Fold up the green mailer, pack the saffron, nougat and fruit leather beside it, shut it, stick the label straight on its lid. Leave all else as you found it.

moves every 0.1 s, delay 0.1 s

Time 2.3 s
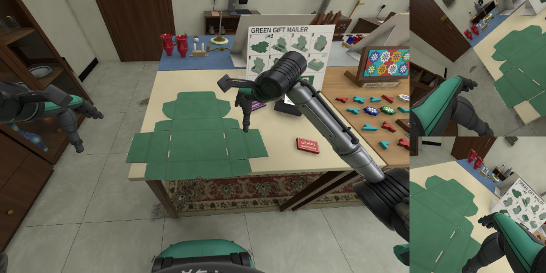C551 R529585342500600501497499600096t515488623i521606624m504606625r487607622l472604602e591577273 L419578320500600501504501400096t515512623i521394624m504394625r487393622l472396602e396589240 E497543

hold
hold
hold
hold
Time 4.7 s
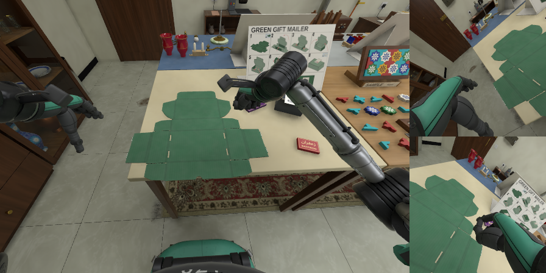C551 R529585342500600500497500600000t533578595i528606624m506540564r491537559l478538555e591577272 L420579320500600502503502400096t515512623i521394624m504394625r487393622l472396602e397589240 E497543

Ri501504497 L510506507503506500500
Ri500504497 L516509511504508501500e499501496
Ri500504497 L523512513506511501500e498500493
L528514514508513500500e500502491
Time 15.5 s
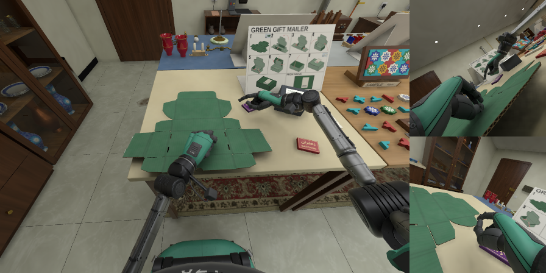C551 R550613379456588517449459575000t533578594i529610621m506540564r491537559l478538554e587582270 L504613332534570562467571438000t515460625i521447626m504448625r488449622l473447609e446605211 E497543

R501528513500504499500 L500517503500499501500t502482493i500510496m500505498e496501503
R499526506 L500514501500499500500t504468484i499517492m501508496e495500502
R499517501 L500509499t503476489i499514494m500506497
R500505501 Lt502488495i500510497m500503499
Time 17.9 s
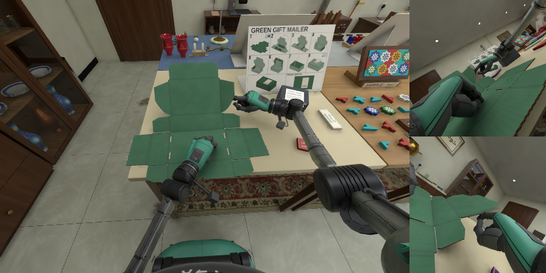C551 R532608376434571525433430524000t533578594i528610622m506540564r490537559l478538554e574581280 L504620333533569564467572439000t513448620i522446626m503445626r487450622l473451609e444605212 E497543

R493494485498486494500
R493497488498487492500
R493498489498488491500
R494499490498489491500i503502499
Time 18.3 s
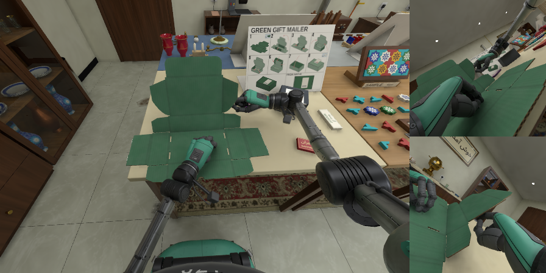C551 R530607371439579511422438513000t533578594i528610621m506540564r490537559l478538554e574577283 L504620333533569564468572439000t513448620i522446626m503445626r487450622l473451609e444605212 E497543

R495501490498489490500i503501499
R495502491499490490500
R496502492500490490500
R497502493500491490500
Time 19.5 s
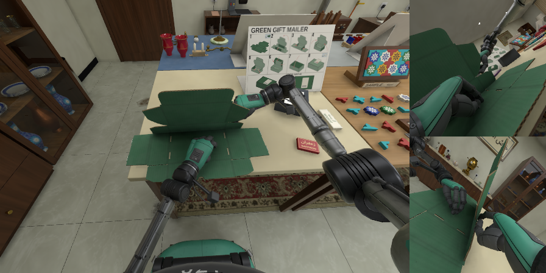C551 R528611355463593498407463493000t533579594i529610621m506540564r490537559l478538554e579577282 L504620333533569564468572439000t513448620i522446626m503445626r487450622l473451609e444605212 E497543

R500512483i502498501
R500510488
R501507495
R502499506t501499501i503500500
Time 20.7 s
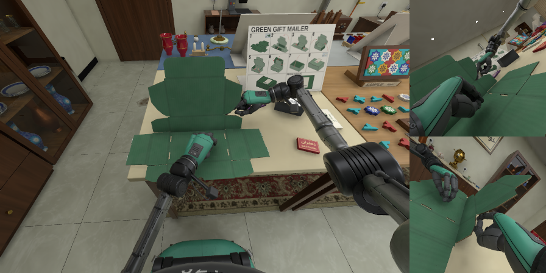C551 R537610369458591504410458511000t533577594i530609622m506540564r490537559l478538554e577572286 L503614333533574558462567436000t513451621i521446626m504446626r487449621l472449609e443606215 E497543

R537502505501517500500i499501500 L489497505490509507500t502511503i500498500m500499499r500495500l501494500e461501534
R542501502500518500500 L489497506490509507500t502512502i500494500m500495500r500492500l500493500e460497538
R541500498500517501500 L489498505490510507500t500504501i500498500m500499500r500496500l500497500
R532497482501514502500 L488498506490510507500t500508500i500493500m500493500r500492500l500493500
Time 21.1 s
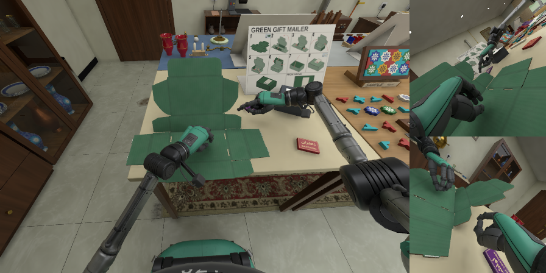C551 R556611370460590516417457535000t533578594i529610622m506540564r490537559l478538554e587577276 L498614336531586540445551434010t515466625i521440626m504441626r488440621l472438609e427605230 E497543

R521495464502510504500 L489498506490510508500t500502500i500499500m500499500r500498500l500498500
R515494454503508505500e532516440 L489497505491510508500t500506500i500495500m500494500r500494500l500494500
R513494452503507506500 L490497505491509507500t500501500i500499500m500498500r500498500l500498500
R502501452503506507500 L491499505492510508500t500507500i500493500m500493500r500493500l500493500
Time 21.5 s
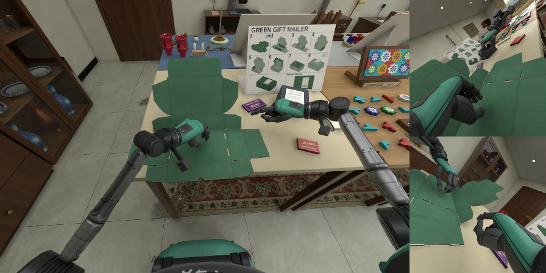C551 R562608351457586526425450543000t533578594i529610622m506540564r490537559l478538554e600583252 L493613338525594524431535437020t515471625i521436626m504435626r487435621l472433610e420601244 E497543

R491509453504505507500 L493501506494512508500t500501500i500499500m500499500r500499500l500499500
R485513453504505507500 L494503506495512508500t500506500i500494500m500495500r500495500l500495500
R484513453504505508500 L495502506495512508500t500501500i500499500m500499500r500499500l500499500
R484513453505505508500 L496502505495512509500t500507500i500493500m500494500r500494500l500494500
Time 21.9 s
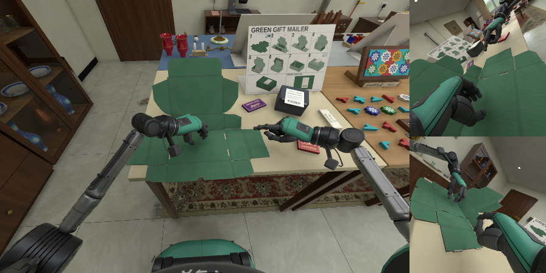C551 R556612334451581534433441545000t533578594i529610622m506540564r490537559l478538554e599589226 L491614340518597514418523447029t515475625i521431626m504431626r487431621l472429610e417596255 E497543

R485513453505505507500 L496502505495512509500t500501500i500499500m500499500r500499500l500499500
R485513453504504507500 L495503505495512508500t500506500i500494500m500494500r500494500l500494500
R484513454504504507500e470501448 L495503506495512508500t500501500i500499500m500499500r500499500l500499500
R484513454505505507500e466497450 L495503506495512508500t501506500i500494500m500494500r500494500l500494500
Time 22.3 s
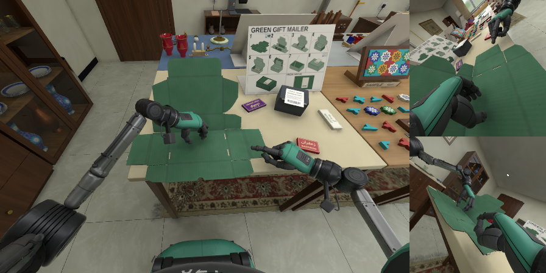C551 R549617314446573543443431544000t533578594i529610622m506540564r490537559l478538554e587591203 L489615342507600505408508461038t514480625i521426626m504426626r487426621l472424610e418590265 E497543

R485512457504504507500 L496502505496512508500t501510500i500490500m500490500r500490500l500491500
R491508473502502505500 L498501503497507505500t500515500i500485500m500485500r500485500l500486499
R496503491 L499500501t500517500i500483500m500483500r500483500l500485497
L500500500500500500500t500518500i500483500m500483500r500485500l500486495
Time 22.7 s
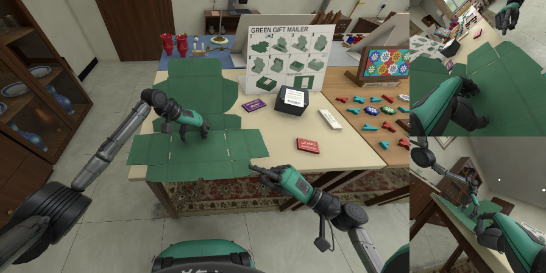C551 R545621303444567549449426544000t533578594i529610622m506540564r490537559l478538554e577590190 L487616343500600500404500472069t515495625i521410626m504411626r487410622l472409608e420586271 E497543

Lm500488499r500489500l500491496
R500500500500500500500 Lt500506499r500494500
R497502498 Lr500497500l500498499
R484513491503501503500 L500503500t500501500
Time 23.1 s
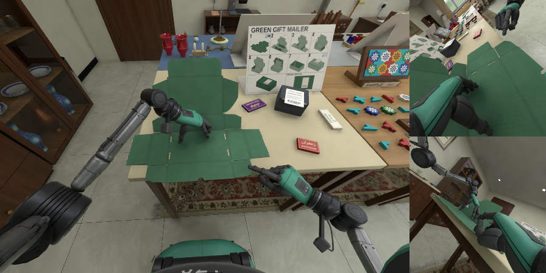C551 R544621302444567548449426544000t533578594i529610622m506540564r490537559l478538554e576590190 L487616343500600500404500472092t515507624i521399626m503399625r487399622l472400604e420587271 E497543

R470526484505501506500e476504492 L500506500
R462532481506501507500e483501493 L499507499500499500500
R463531483506501507500e493501498 L499507499
R470523500504501505500e498508510 L499509499
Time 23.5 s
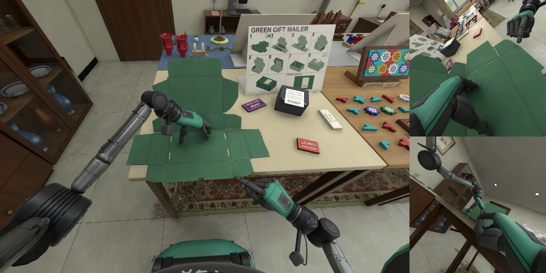C551 R530633296439557555458418538000t533578594i529610622m506540564r490537559l478538554e569591188 L487618343501600501404501471094t515508624i521399626m504398624r487398622l472399604e420587270 E497543

R478514516503500503500e497514519 L500511499499499501500m501501501
R486501517501499501500 L499511499i500500499m501501502
R493491509499500499500
R495484505498500498500i500501499 Li499499499
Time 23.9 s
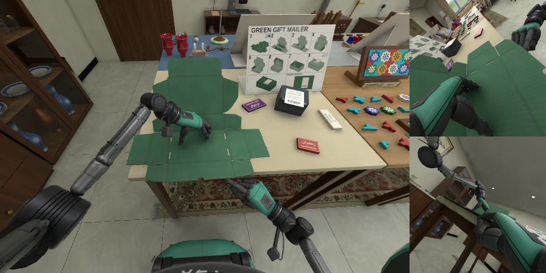C551 R523634301438555556459416536000t533578594i529608623m506540564r490537559l478538554e569594193 L487618343502600502405503470093t514509624i521401626m504399624r487398622l472399604e420588270 E497543

R495481505496500496500i499502499e508495496 Lt501498500i499498498
R497476509492499492500 Li500497497
R500470512489498488500 Li500496497m501499502
R501467517489498487500i499505498 Li500496497
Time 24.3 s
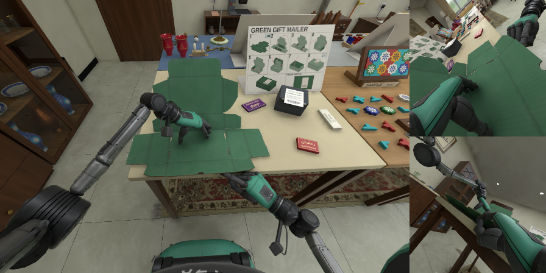C551 R522625304443567549449425543000t533578594i529606623m506540564r490537559l478538554e580590194 L487617343502600502405502470095t514509624i521400625m504399625r487398622l472399604e420588270 E497543

R500470520490498488500i499506498 Lt502497501i500498500
R498477525493498492500i499506497 Li500501501
R497485528495499495500i499508497 Li500502502
R497493530496499496500i499509497 Lt502496501
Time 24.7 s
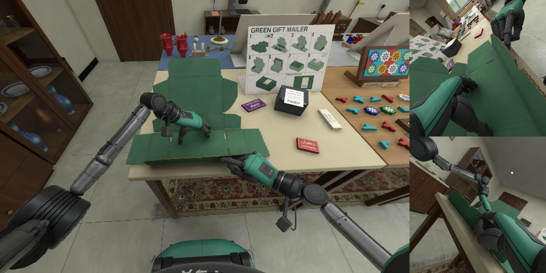C551 R522616312452579539438438549000t533578594i529603623m506540564r490537559l478538554e603582212 L487618343502600502405503470095t515508624i521398625m504399625r487398622l472399604e420588270 E497543

R497498530495500496500i499510496 Lm500500502
R498504527495501495500i498510496 Lt501497501i500501500
R499508523495501495500
R499510517495501495500i497506498
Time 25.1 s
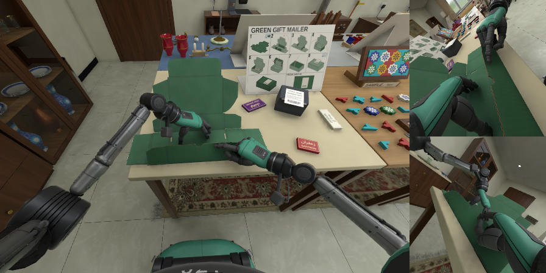C551 R521616323458584534434446552000t533578594i530614619m506540564r490537559l478538554e604584226 L487618343503600502405503470094t515508624i521399625m504398625r487398622l472399604e420588270 E497543

R501508511495501495500i497504498
R508496495497499497500
R516485480499497499500i497500500 Lt502497501
R522486472497495497500i498498502 Lm501501501
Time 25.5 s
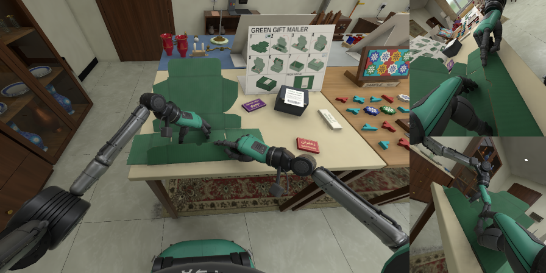C551 R524614320460587530431450552000t533578594i529619617m506540564r490537559l478538554e607581225 L487618343503600502405503470094t515508624i521399625m504398625r487398622l472399604e420588269 E497543

R525492472495494494500i499496502
R524499479494494492500i499495503
R523504487494494492500
R524506491494494491500i498490505
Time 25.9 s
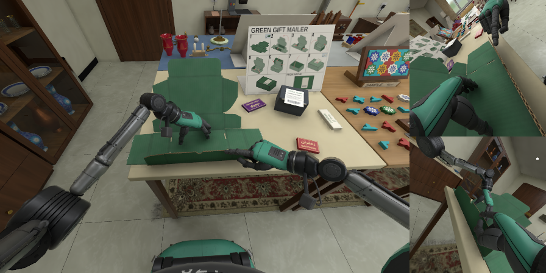C551 R534612311466592522422460548000t533578594i530624615m506540564r490537559l478538554e616568222 L487618343502600502405503470094t515507624i521399625m504398625r487398622l472399604e420588270 E497543

R523507492494494491500
R516507495495496494500i496485508 Lm500502502
R508506500i495481509
Ri493479510
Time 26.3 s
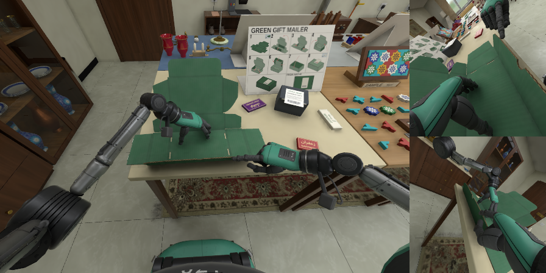C551 R540613308471594516417467544000t533578594i534625614m506540564r490537559l478538554e618564221 L487618343502600502405503470093t515507624i521399625m504398625r487398622l472399604e420588270 E497543

Ri492478510
Ri492477510 Lm501503501
Ri491476510
Ri490475510
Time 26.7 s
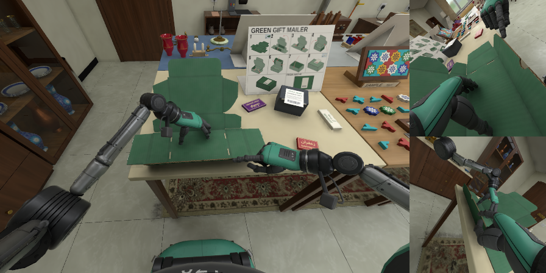C551 R539612308470594516417466544000t533578594i535621616m506540564r490537559l478538554e618564221 L487618344502600502405503470093t515507624i521399625m504398625r487398622l472399604e420588270 E497543

Ri489475509
Ri498497501 Lt501498501
R508503501498499496500i503509498 L499511498
R524509503496495492500i503511497
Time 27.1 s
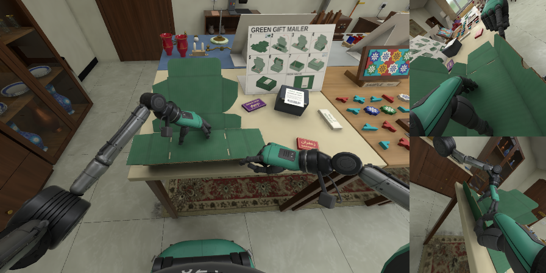C551 R543615308475596513415472544000t533578594i527604624m506540564r490537559l478538554e618563222 L487618343502600502405503470094t515508624i521399625m504399625r487398622l472399604e420588270 E497543

R529506511495493490500i503508497
R517493524495494491500e505490532
R504483532496495492500e497506537
R496483533498494495500e488521535 Lm501502502
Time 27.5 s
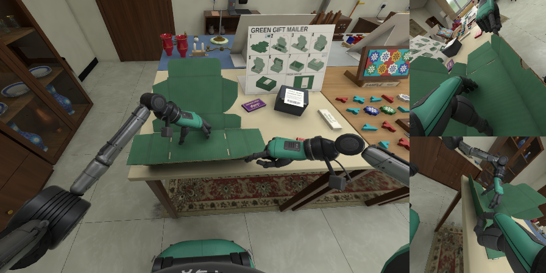C551 R550613316486599506409485538000t533578594i529609621m506540564r490537559l478538554e619561233 L487618343502600502405503470093t515507624i521399625m504399625r487398622l472399604e420588269 E497543

R490488531500492499500i499501500
R485491528500491500500
R481493523500491500500 Lt501498500
R477494516501491500500i499502499
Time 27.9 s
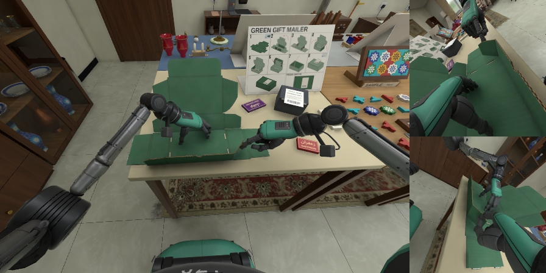C551 R543608328487599503404487525000t533578594i529608622m506540564r490537559l478538554e611571248 L487618343502600502405503470094t515508624i521399625m504399625r487398622l472399604e420588269 E497543

R476495510501491500500
R476496504500491501500 Lm500502502
R477498499500491501500i500503499
R478502495500493500500i500503499 Lt500497501
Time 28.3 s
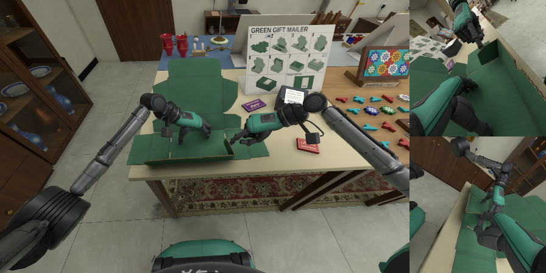C551 R533607328486599502402486512000t533578594i528609622m506540564r490537559l478538554e605576256 L487618343503600502405503470094t515508624i521399625m504399625r487398622l472399604e420588269 E497543

R481504492500495500500i500503499
R486505491
R491505492i501502499
R494505493 Lt501497501
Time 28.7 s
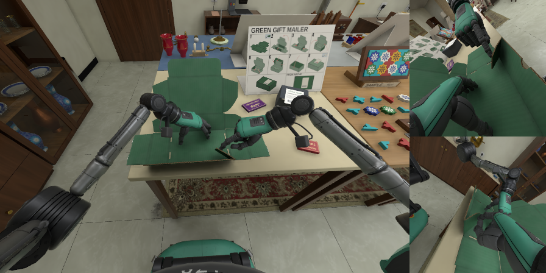C551 R528609325486599501401486508000t533578594i528611621m506540564r490537559l478538554e603577257 L487618343503600502405503470094t515508624i521399625m504399625r487398622l472399604e420588269 E497543

R497503496
R508497508i501500500
R522492519
R532493518i501499500
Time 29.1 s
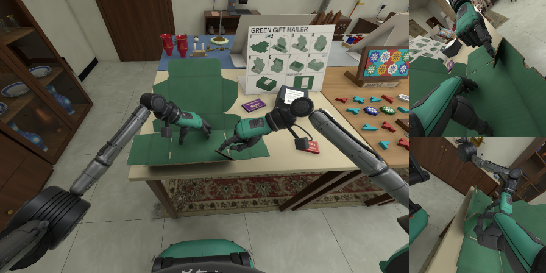C551 R531607327486599501401486509000t533578594i529612621m506540564r490537559l478538554e604577257 L487618343503600502405503470094t515507624i521399625m504399625r487398622l472399604e420588269 E497543

R537497512i500499501
R537499516500503501500i500499501 Lt500497501
R536498524500506502500 Lm500502501
R535498529500507502500
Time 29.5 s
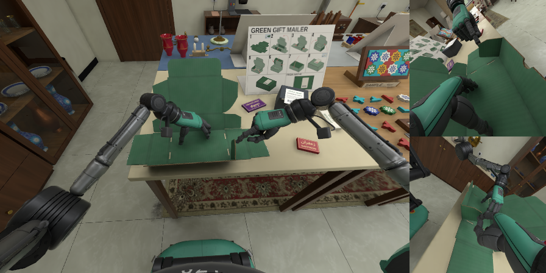C551 R547606334484599502402484513000t533578594i529610622m506540564r490537559l478538554e606573257 L487618343503600502405503470093t515507624i521399625m504399625r487398622l472399604e420588270 E497543

R533499532500506502500
R524501539500504502500
R516504547
R511506551501500501500
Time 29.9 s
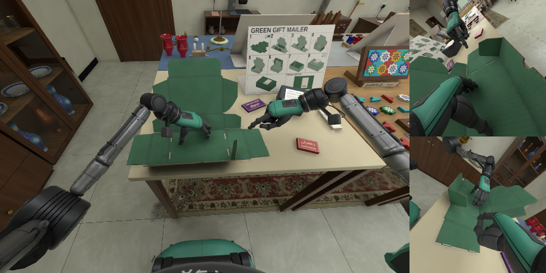C551 R558606350481598503404481519000t533578594i529610622m506540564r490537559l478538554e601573267 L487618343502600502405503470093t515507624i521399625m504399625r487398622l472399604e420588270 E497543

R508507552501500502500 Lt501497500
R498512548501503501500
R487517542501505499500
R473515526501502498500
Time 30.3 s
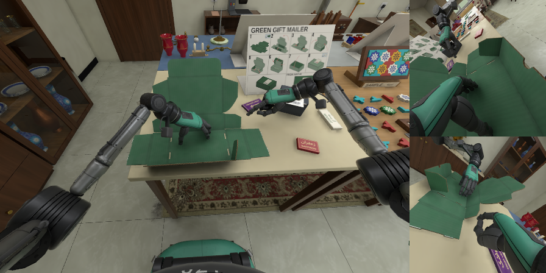C551 R558611370479598504405478522000t533578594i529610622m506540564r490537559l478538554e586568284 L487618343502600502405503470094t515508624i521399625m504399625r487398622l472399604e420588269 E497543

R464509508501497498500
R474504485500497496500
R490500466499499493500e529517470 Lt501496501
R497496462499501495500
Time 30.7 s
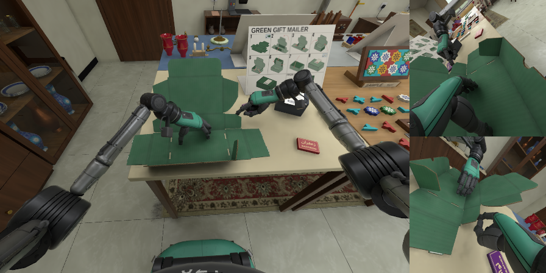C551 R548612365485599503403484519000t533578594i528610622m506540564r490537559l478538554e588572280 L488618343502600502405503470094t515508624i521399625m504399625r487398622l472399604e420588269 E497543

R494494466499503498500
R488493474499506500500i501500499
R484493478499508500500 Lt501496502m501502502
R480493483500508501500
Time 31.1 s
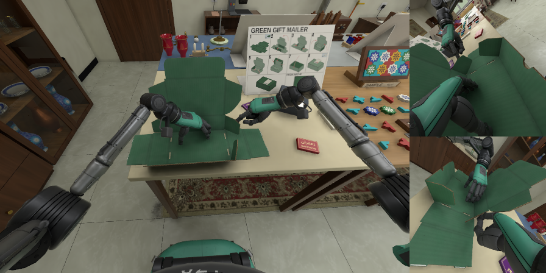C551 R542609352488599504405487529000t533578594i528608622m506540564r490537559l478538554e597575269 L487618343502600502405503470093t515507624i521399625m504399625r487398622l472399604e420588269 E497543

R477494488500509501500
R475496493499511501500 Lt500497501
R475499497499512500500
R475502501500513500500
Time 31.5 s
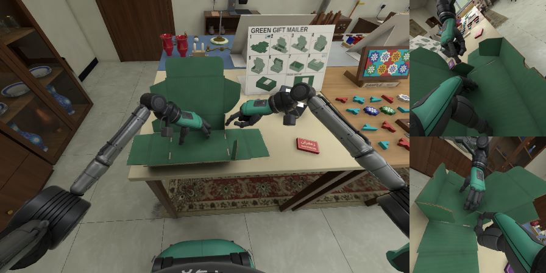C551 R532608349488599506411487544000t533578594i529608621m506540564r490537559l478538554e598577265 L487618343502600502405503470093t515507625i521399625m504399625r487398622l472399604e420588270 E497543

R476504503500513500500
R481505504500511501500
R488505505500507501500 Lt500498500
R492506506500505500500
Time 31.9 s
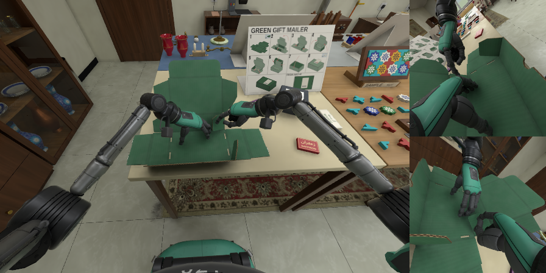C551 R525609350488599508418486556000t533578594i529609621m506540564r490537559l478538554e595580265 L487618343502600502405503470093t515507625i521399625m504399625r487398622l472399604e420588270 E497543

R493505506500504500500
R506499500500497500500i500501500
R524491494500489500500 Lt500498501
R530491496500487500500i500501500
